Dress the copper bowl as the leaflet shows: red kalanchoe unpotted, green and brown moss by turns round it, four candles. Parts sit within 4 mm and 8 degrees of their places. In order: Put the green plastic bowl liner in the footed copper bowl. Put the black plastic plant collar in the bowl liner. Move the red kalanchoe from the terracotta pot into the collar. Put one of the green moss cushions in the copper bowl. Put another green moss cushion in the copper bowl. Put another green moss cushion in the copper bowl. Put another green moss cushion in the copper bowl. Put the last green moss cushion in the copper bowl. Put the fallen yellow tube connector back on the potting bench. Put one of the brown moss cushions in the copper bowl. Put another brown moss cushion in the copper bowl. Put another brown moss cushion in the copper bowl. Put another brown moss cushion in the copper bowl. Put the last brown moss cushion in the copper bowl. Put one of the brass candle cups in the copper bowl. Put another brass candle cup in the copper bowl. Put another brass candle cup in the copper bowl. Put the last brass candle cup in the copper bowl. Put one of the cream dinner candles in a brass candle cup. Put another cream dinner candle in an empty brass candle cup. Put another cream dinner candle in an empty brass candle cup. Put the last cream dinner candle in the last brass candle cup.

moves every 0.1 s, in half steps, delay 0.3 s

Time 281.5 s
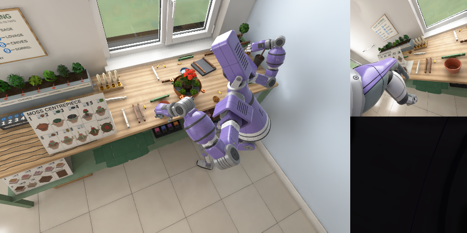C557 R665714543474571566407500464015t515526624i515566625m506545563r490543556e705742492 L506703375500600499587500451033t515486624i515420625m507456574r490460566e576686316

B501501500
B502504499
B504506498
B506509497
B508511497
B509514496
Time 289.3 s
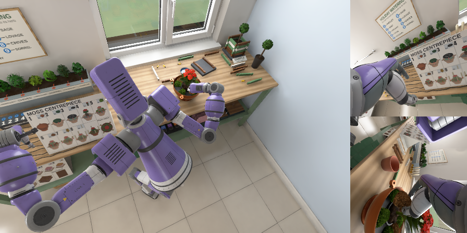C557 R556739457493570571400500490015t515526624i515566625m506545562r490543556e572739367 L354703335500600499571500429033t515486624i515420625m507456574r490460566e405686260

hold
R491520520
R482538536499500499500
R485544536
R494538522
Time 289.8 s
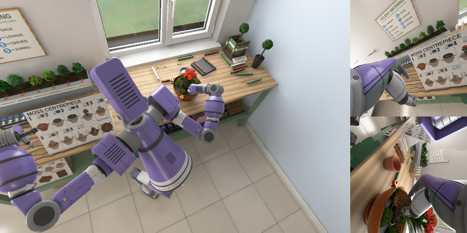C557 R556740457493571571400500490015t515526624i515566625m506545562r490543556e571739367 L354703335500600499571500429033t515486624i515420625m507456574r490460566e405686260

R498534510
R500530500
R500524494
R500516492
R500508492
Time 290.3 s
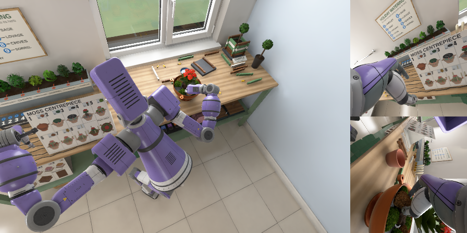C557 R553750464493571570400500490015t515526624i515566625m506545562r490543556e570744371 L354703335500600499571500429033t515486624i515420625m507456574r490460566e405686260

hold
hold
hold
R500500500
hold
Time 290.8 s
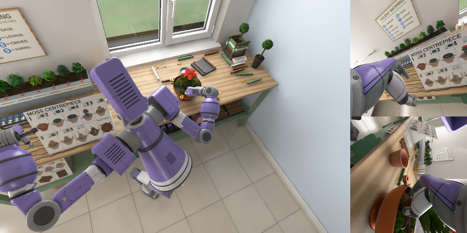C557 R553754463493571570400500490015t514526624i515566625m506545562r490543556e568747370 L354703335500600499571500429033t515486624i515420625m507456574r490460566e405686260

hold
hold
Rt501505499i501496500
Rt500501500i500499500
Rt500499500i500501500
Rt500498500i500501499
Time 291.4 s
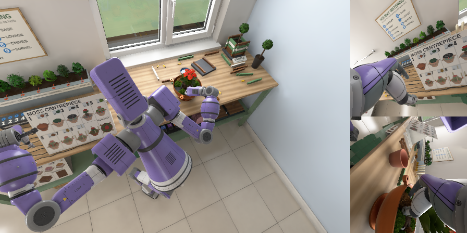C557 R553754463493571570400500490015t515526624i515566625m506545562r490543556e569746370 L354703335500600499571500429033t515486624i515420625m507456574r490460566e405686260

Rt500498500i500502500
Rt500497500i500502500
Rt500495500i500505500m500499503r500499503
Rt500497500m500498507r500498506
Ri500504500m500499508r500497507
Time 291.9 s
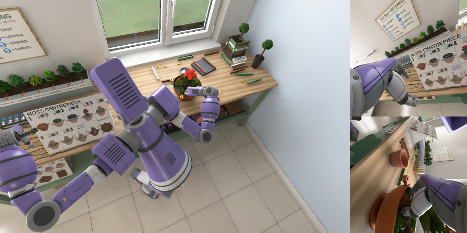C557 R553754463493571570400500490018t514524624i515568625m506545562r490543556e569746370 L354703335500600499571500429033t515486624i515420625m507456574r490460566e405686260

Rm500499507r500499505
Rm500500505r500500504
Rt501500500m500500502
Rm500500502r500500502
hold
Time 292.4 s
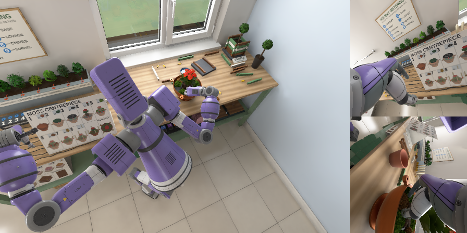C557 R553754463493571570400500490023t514520624i515574625m506543570r490540563e569746370 L354703335500600499571500429033t515486624i515420625m507456574r490460566e405686260

R500496500
R501486499m500501501
R500470494
R500450486
R502442476
R504452466
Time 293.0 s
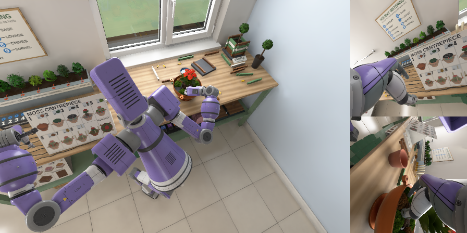C557 R553753463493571570400500490023t515520624i515574625m506543574r490541566e569746370 L354703335500600499571500429033t515486624i515420625m507456574r490460566e405686260

R503470465
R502484479
hold
hold
hold
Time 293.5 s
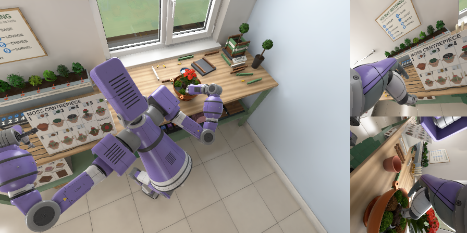C557 R554741456494571570400501490024t515520624i515574625m506544574r490541566e570740366 L354703335500600499571500429033t515486624i515420625m507456574r490460566e405686260

R499524517501496501500
R498546532501492501500t500505499i501495499m500500499r500500499
R496546534500492500500t500502500i500498500m499500500r500499500
R498538524499494499500t500503500i500498500m500499500
R498530516t500506499i500495499m500500498r500500498
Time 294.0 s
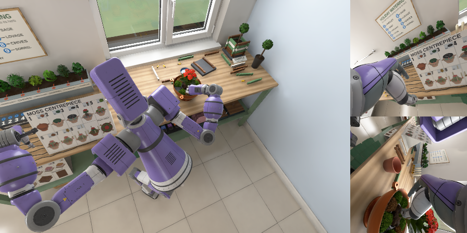C557 R554742457492571570401500489024t515520624i515574625m506544574r490541566e570741367 L354703335500600500571500429033t515486624i515420625m507456574r490460566e405686260

R498526510t500501500i500499500m500500501r500501500
R500522506t500504499i500495499m500500499r500501499
R498520504t500496501i500502501m500500502r500500502
R500512503
hold
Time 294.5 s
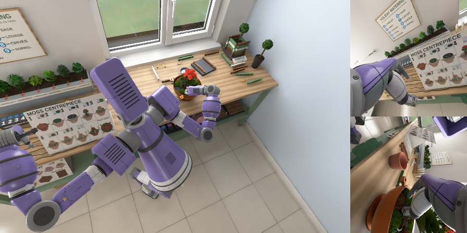C557 R553752463489571570401500484015t515526624i515569625m506543573r490540565e570746372 L354703335500600500571500429033t515486624i515420625m507456574r490460566e405686260

Rt500499500
hold
Rt500503500i500498500
Rt500505500i500495500
Rt500505500
Rt500501500i500499500
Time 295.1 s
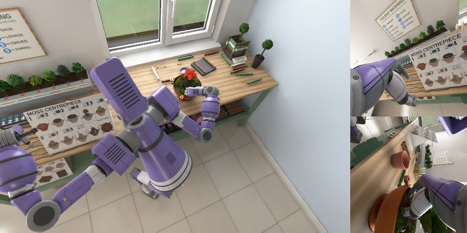C557 R553755464489571570401500485019t515523624i515571626m506543574r490540566e569747372 L354703335500600499571500429033t515486624i515420625m507456574r490460566e405686260

Rt500501499i500498499m500500499r500500499
Rm500500498r500500498
Rt501503499i500497499
R500500500501502501500
R500500500501504501500m500500499r500500499
R500498500500506500500t500502500i500498500
hold
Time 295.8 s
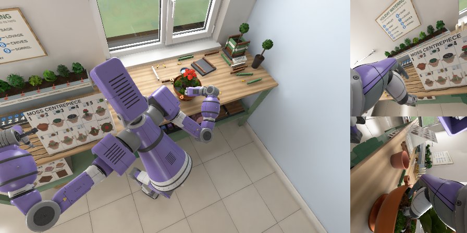C557 R553755464489571570401500485015t515526624i515568625m506543573r490540565e569747372 L354703335500600499571500429033t515486624i515420625m507456574r490460566e405686260

R500498497500504500500
R501498499500506500500
hold
hold
hold
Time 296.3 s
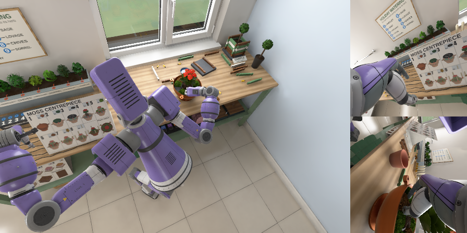C557 R553754463492571570401500489013t515527624i515567625m506543572r490540564e568747371 L354703335500600499571500429033t515486624i515420625m507456574r490460566e405686260

hold
R500498497t500498500i500501500m500500501r500500501
R500478489t500497500i500502500m500500502r500500502
R502452476
R502444468
R503452465
R502472476
R500492492500500500500
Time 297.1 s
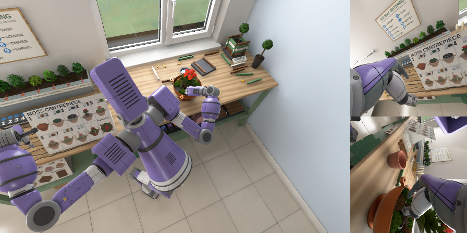C557 R554749461493571570400500491016t515525624i515569625m506543573r490540566e569745369 L354703335500600499571500429033t515486624i515420625m507456574r490460566e405686260

hold
hold
R514500489497512503500t500497500i499503500
R528498477494524503500t500492500i499508500
R535498470493532504500t500489500i499510500
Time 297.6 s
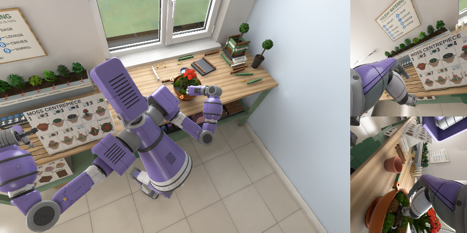C557 R554742456494571570400500491016t515525624i515569625m506543574r490540566e569742365 L354703335500600499571500429033t515486624i515420625m507456574r490460566e405686260

R539498469493536504500i500508500e473516471
R541500467491536503500e472534488
R542500466490536504500e475538496
R542500469491536505500e477536502
R540500473491536505500e483532508
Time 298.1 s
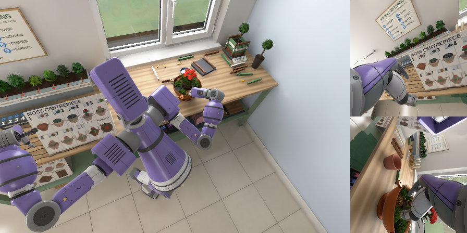C557 R562742450507574567401497513031t515515624i515578625m506543574r490540566e565742358 L354703335500600500571500429033t515486624i515420625m507456574r490460566e405686260

R536500480493538507500e487534518
R531500490496536507500e491536528
R530500500496536507500e495536535
R528498504495536510500e498522527
R525498506497536511500e498508510
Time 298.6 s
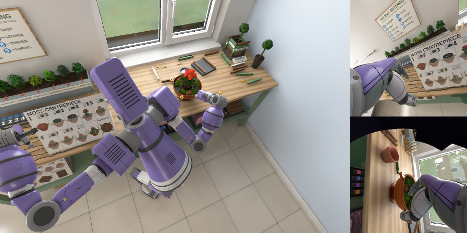C557 R574742442524580555411495546033t515513624i515580625m506543574r490540566e559752360 L354703335500600500571500429033t515486624i515420625m507456574r490460566e405686260

R527500508498538510500
R525500509497538508500
R527498508497536508500e504498504
R527498508498536510500e505506517
R527500508498536510500e505506517
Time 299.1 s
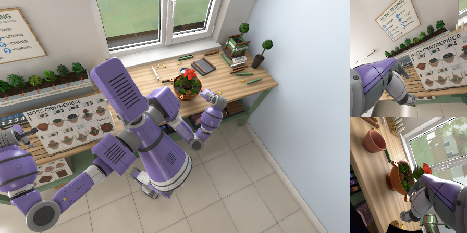C557 R582743442533584543433489574033t515513624i515580625m506543574r490540566e558757365 L354703335500600499571500429033t515486624i515420625m507456574r490460566e405686260

R527500508498536510500
R527498508498536510500
R527498508498536510500
R527500508498536510500
R527500508497536508500
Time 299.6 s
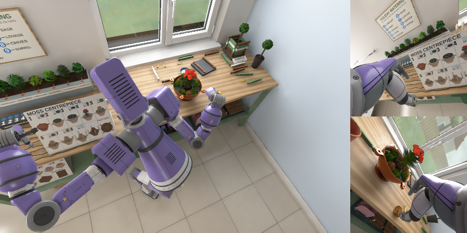C557 R589743444537589528463486592033t515513624i515580625m506543574r490540566e560757367 L354703335500600499571500429033t515486624i515420625m507456574r490460566e405686260

R528498509497536508500e515492516
R528498509498536510500e516492520
R528500509498536510500e516490517
R528500507498536510500e518486516
R528498507498536510500e520478509
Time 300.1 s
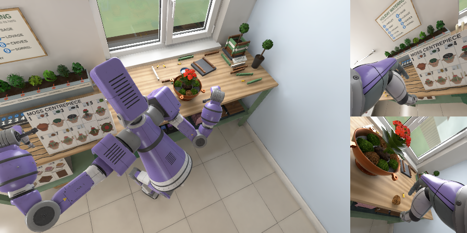C557 R597742445536593513498487599033t515513624i515580625m506543574r490540566e563754370 L354703335500600499571500429033t515486624i515420625m507456574r490460566e405686260

R527498508497536508500e521474511
R528500509497536508500
R529502511498536510500
R529504511498538510500
R524510516500536508500e519474512
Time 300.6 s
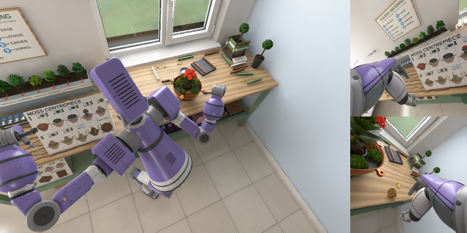C557 R604742447528596500533491594033t515513624i515580625m506543574r490540566e569749374 L354703335500600499571500429033t515486624i515420625m507456574r490460566e405686260

R520518525503536509500e517476512
R517528533503536509500
R513538543504536507500
R511544547505536506500
R511544547505536506500
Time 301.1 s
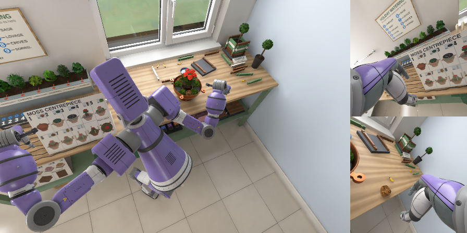C557 R611745451517598491564496577033t515513624i515580625m506543574r490540566e574744379 L354703335500600500571500429033t515486624i515420625m507456574r490460566e405686260

R510542546507536507500
R509540544507536507500
R509536538504530504500
R508528529503522503500
R502514514501512501500
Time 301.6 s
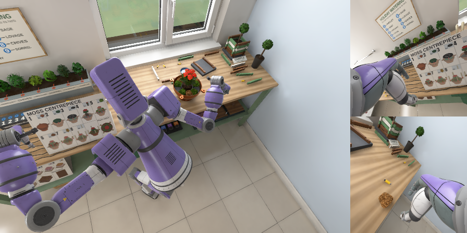C557 R614756463507599492586499551033t515513624i515580625m506543574r490540566e574747392 L354703335500600500571500429033t515486624i515420625m507456574r490460566e405686260

hold
hold
hold
R495520515
R489544529
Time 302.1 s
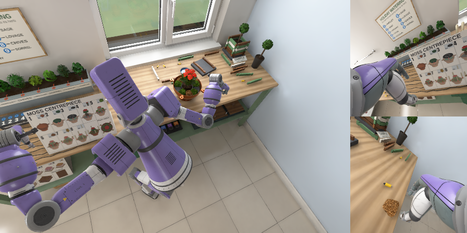C557 R615762469502600493594500535033t515513624i515580625m506543574r490540566e573748399 L354703335500600500571500429033t515486624i515420625m507456574r490460566e405686260

R485558533501498499500
R485566531
R491558517501498501500
R497546506
R500524500
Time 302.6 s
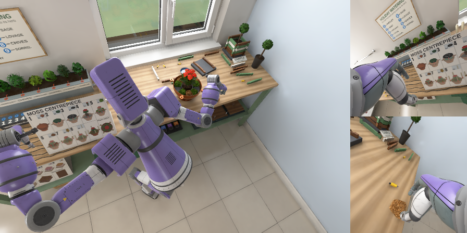C557 R613770474503600493593500536033t515513624i515580625m506543574r490540566e571752401 L354703335500600499571500429033t515486624i515420625m507456574r490460566e405686260

R501508499
hold
R500500500
Rt500503500i500497500
Rt500506500i500495500
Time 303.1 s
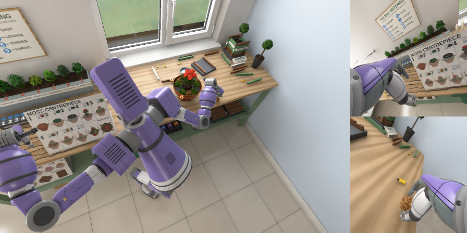C557 R612780477502600494593500537033t515513624i515580625m506543574r490540566e569756401 L354703335500600499571500429033t515486624i515420625m507456574r490460566e405686260

Ri500495500
Rt500504500i500495500
Rt500503500i500495500
Rt500503500i500495500
Rt500503500i500495500
Rt500503500i500495500
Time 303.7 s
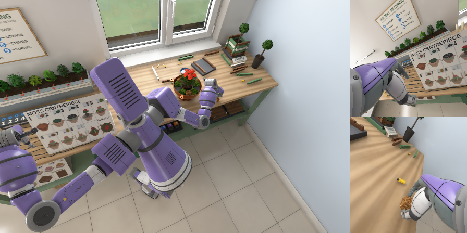C557 R611780477502600494593500537025t515519624i515575625m506543574r490540566e569756401 L354703335500600499571500429033t515486624i515420625m507456574r490460566e405686260

Rt500503500i500495500
Rt500500501i500498500
Rt501504500i501495499m500500499r500500499
Rt501506499i501494498m500500497r500500497
Rt501508498i501492498
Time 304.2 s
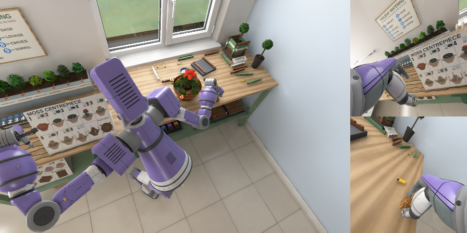C557 R611780477502600494593500537019t515522624i515569626m506543574r490540566e569756401 L354703335500600499571500429033t515486624i515420625m507456574r490460566e405686260

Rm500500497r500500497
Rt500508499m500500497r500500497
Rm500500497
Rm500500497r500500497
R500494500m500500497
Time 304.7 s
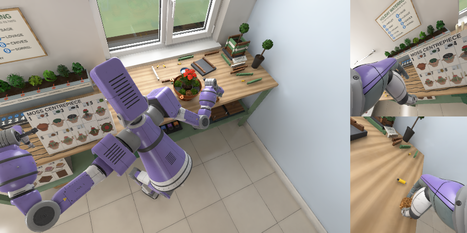C557 R611780477502600494593500537017t515523624i516567625m506543570r490540562e569756401 L354703335500600499571500429033t515486624i515420625m507456574r490460566e405686260

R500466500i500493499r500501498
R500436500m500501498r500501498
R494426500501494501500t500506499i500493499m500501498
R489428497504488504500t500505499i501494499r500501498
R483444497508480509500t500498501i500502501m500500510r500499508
